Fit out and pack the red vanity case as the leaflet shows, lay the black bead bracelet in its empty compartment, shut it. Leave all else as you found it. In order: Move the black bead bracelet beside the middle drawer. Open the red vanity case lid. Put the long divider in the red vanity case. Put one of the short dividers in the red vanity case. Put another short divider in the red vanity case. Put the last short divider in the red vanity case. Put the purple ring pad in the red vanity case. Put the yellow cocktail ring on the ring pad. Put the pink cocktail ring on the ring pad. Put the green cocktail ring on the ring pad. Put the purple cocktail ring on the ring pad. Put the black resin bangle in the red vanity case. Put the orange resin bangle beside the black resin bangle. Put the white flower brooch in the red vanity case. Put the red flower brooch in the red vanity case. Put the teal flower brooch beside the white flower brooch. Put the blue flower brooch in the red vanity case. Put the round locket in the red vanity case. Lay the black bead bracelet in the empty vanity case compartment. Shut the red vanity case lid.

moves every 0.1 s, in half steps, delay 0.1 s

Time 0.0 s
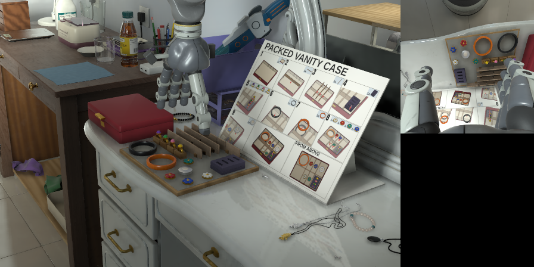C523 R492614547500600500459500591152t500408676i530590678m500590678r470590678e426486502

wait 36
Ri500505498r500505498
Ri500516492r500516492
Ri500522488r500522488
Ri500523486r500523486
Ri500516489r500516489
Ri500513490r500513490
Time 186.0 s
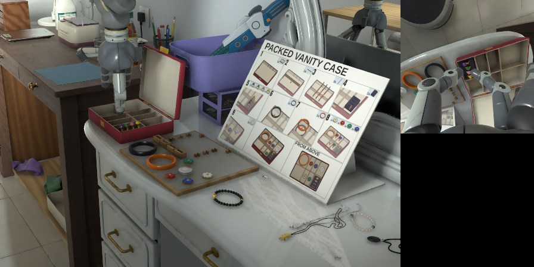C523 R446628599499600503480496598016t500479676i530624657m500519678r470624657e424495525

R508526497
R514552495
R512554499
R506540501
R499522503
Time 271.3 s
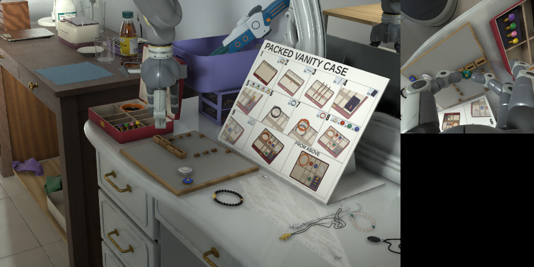C523 R474633580500600500488500599017t500477658i530600674m500518660r470605672e436499518

R462498540501442502500
R464498539500442500500
R463498542500442500500
R463498542500442500500
R465498541502442499500
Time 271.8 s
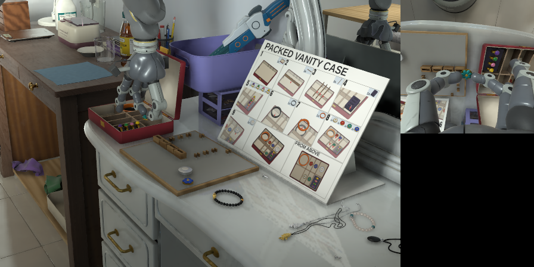C523 R463633592500600500436500577017t500477658i530600674m500518660r470605672e436501521

R465498541502442499500
R465498541500444500500
R465498541500444500500
R463498542500442500500
R465500541500442500500
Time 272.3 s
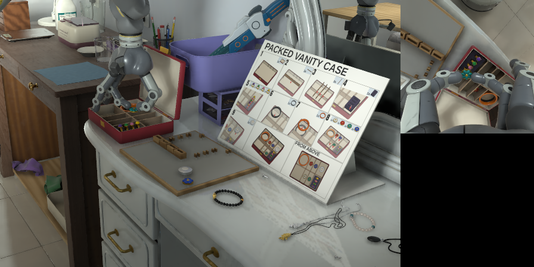C523 R454632602500600500406500535017t500477658i530600674m500518660r470605672e436504525

R467508540500444500500
R469518536501450502500
R480534524501468502500
R488546511502484499500
R495532503502494499500
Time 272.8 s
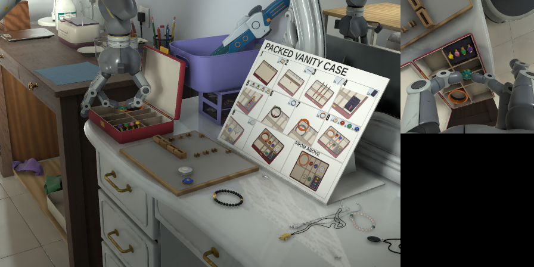C523 R446638612500600500401500487017t500477658i530600674m500518660r470605672e438512533

hold
R502500499
hold
R500500500500500500500
hold
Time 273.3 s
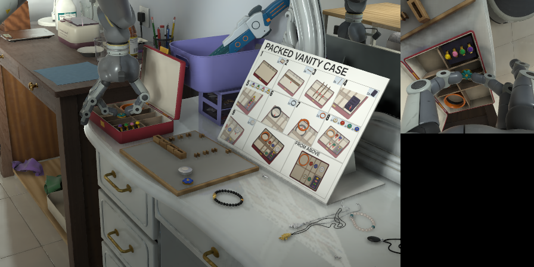C523 R445641613500600500401500485017t500477658i530600674m500518660r470605672e438513533

hold
hold
hold
hold
hold
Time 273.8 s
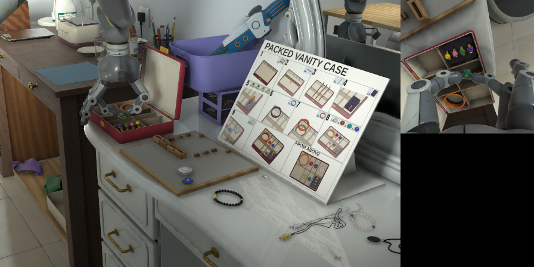C523 R445641613500600500401500485017t500477658i530600674m500518660r470605672e438513533

hold
hold
hold
R500510500
R500522500
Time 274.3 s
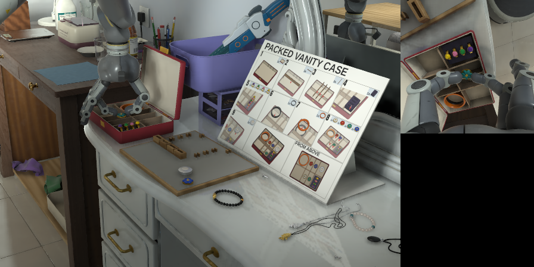C523 R445641613500600500401500485017t500477658i530600674m500518660r470605672e438513533

R500522500
R500516500
hold
R500502500
hold
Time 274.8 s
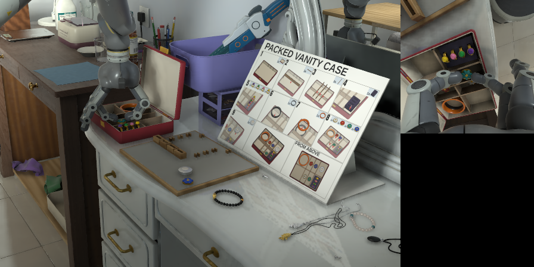C523 R445646613500600500401500485017t500477658i530600674m500518660r470605672e439515535

hold
hold
hold
hold
hold
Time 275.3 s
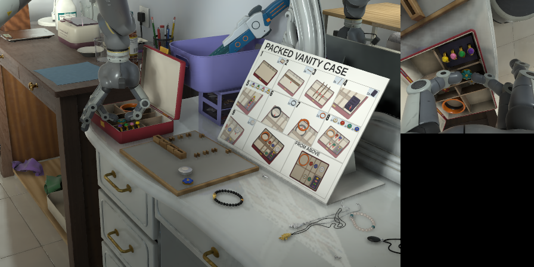C523 R445646613500600500401500485017t500477658i530600674m500518660r470605672e439515535

hold
hold
hold
Rt500502499m500497498
Rt500501500m500499500
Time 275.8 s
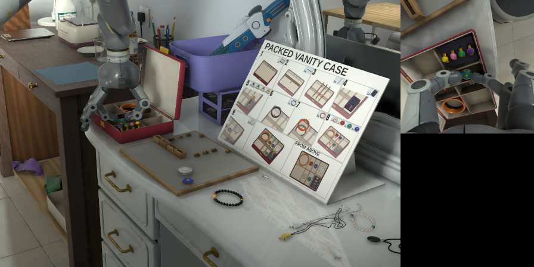C523 R445646613500600500401500485017t500477658i530600674m500518660r470605672e439515535

Rt500499500m500501500
Rt500497500m500503500
Rt500495500m500504500
Rt500497500i500510494m500505500r500508495
Ri500517489r500512491
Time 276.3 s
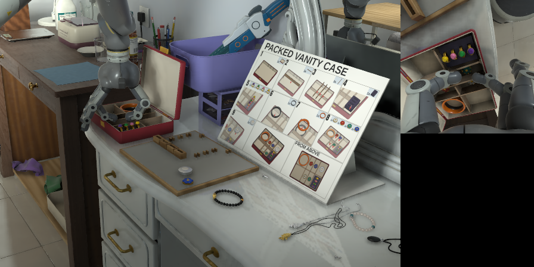C523 R445646613500600500401500485022t500475658i530600674m500520660r470605672e439515535

Ri500519488r500515489
Ri500514490r500512490
Ri500508493r500509493
Ri500503497
Ri500505496
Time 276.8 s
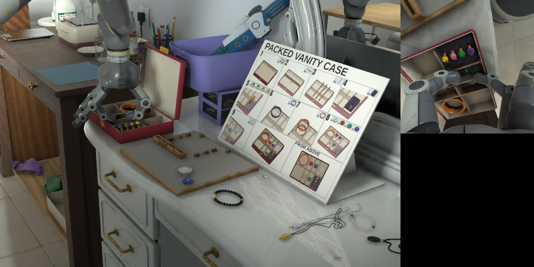C523 R445646613500600500401500485027t500473658i530620661m500524661r470622660e439515535

Ri500505496r500501499
Ri500505496
R500492500
R500472500
R502450496500502500500i500501499
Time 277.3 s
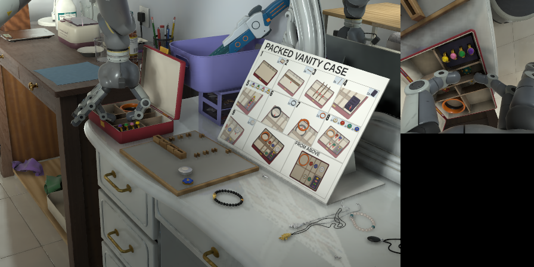C523 R445644613500600500401500485027t500473658i530624658m500524661r470624657e439514534

R509426484500506500500
R521422466498512501500
R536442436498522501500
R551468412498530501500
R558486400500534500500
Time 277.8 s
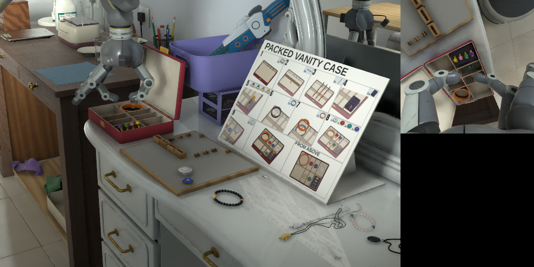C523 R451627602500600500400500498027t500473658i530625657m500524661r470625657e436501520

R559498399500534500500e508472434
R558502397498534501500
R562502395498536501500
R560500396498536501500
R559500399500534500500
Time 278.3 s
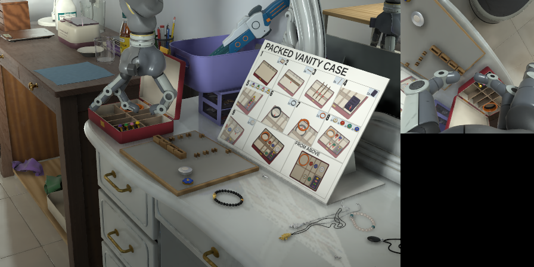C523 R467627576500600500404500529027t500473658i530625657m500524661r470625657e437495506

R561502398500534500500
R560502396498536501500
R560500396498536501500
R558506400500534500500
R554516405499532498500
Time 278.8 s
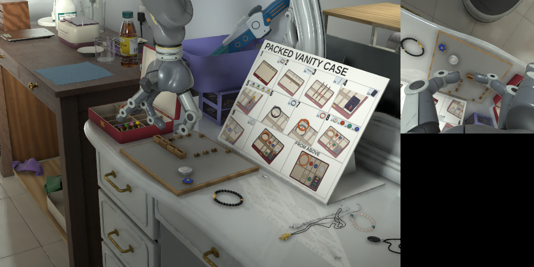C523 R484627548500600500420499559027t500473658i530625657m500524661r470625657e437491491

R545528424497526499500
R525546459498514501500
R508548487500504500500
R500526500
R498504501499500498500
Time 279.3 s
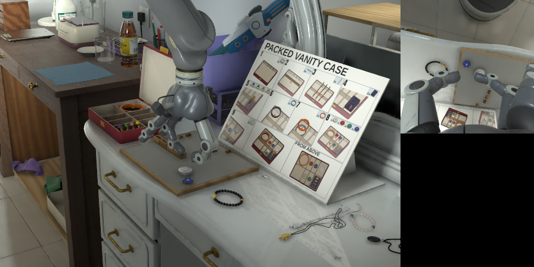C523 R493637531499600500433499574027t500473658i530625657m500524661r470625657e443495486

hold
R500500500
hold
hold
hold
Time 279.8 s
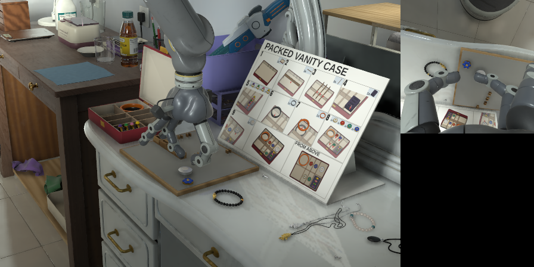C523 R493637531500600500433500574027t500473658i530625657m500524661r470625657e443495487

hold
hold
hold
hold
hold
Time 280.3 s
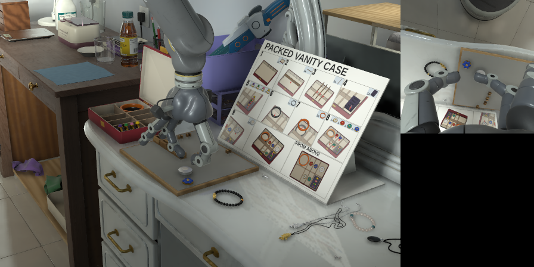C523 R493637532500600500432500574027t500473658i530625657m500524661r470625657e443495487

hold
hold
R499522498
R499544498
R500552500
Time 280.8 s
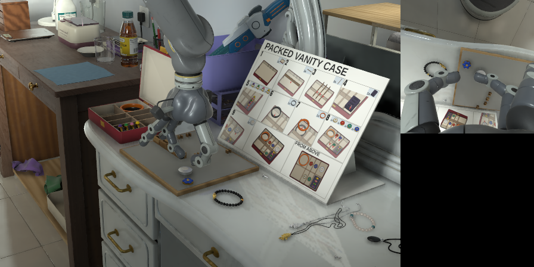C523 R493640531500600500432500574027t500473658i530625657m500524661r470625657e446498488

R502544499
R501532497
R500522500
R500510500
hold
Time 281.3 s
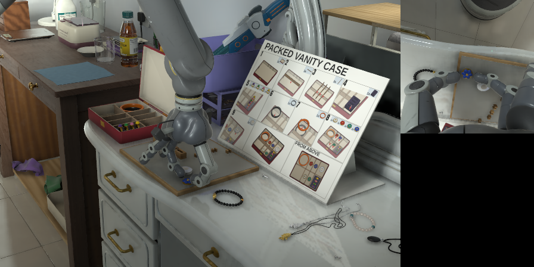C523 R493650531500600500432500574027t500473658i530625657m500524661r470625657e450502490

hold
hold
hold
hold
hold
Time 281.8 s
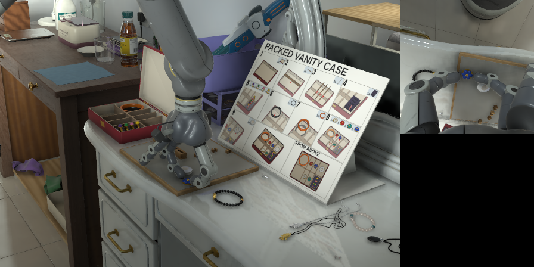C523 R493650531500600500432500574027t500473658i530625657m500524661r470625657e450502490

hold
hold
hold
hold
hold
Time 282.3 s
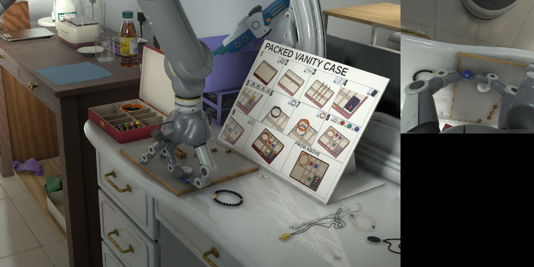C523 R493650531500600500432500574027t500473658i530625657m500524661r470625657e450502490

hold
hold
hold
Rt500505500m500494500
hold
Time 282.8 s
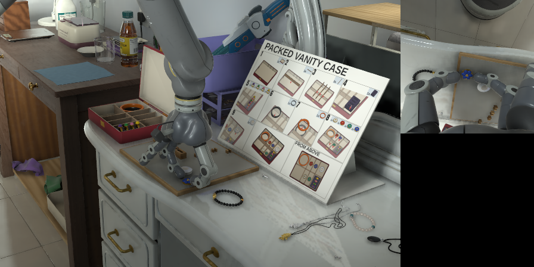C523 R493650531500600500432500574027t500473658i530625657m500524661r470625657e450502490

Rt500505500
Rt500504500m500494500
Rt500498500m500499500
Rt500500499i500498502m500496498r500498502
Rt500501498i500493506m500494496r500493506
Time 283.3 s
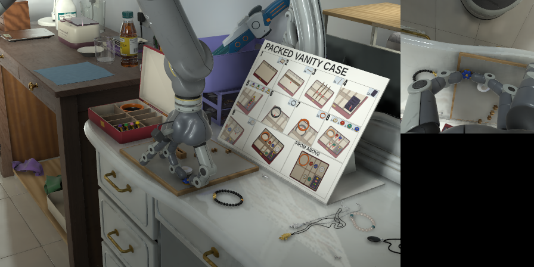C523 R493650531500600500432500574017t500477659i530625657m500518661r470625657e450502490

Rt500504498m500494497
Ri500492506r500493506
Ri500492506r500492506
Ri500492506r500492506
Ri500492505
